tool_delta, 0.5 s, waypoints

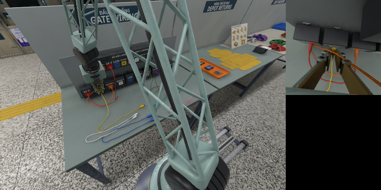R -322 544 605, -14 96 25, 87 0 50, 14. Base. Head -29 44. Camera 631, 0 70 71, 100 0 0

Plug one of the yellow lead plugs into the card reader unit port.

R513500504501503500486 B500500500
